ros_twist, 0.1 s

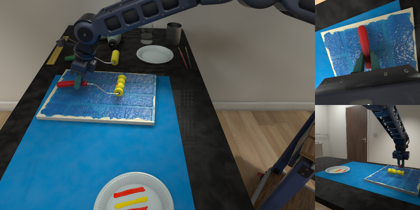R 1031 512 57, 24 21 -95, 65 -76 0, 17. Camera 392 831 541, 47 -59 -66, -75 -66 6

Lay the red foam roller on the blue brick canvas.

twist: {linear: {x: 0.009, y: 0.001, z: -0.044}, angular: {x: -0.01, y: 0.02, z: 0.01}}
gripper: {position: 0.038}
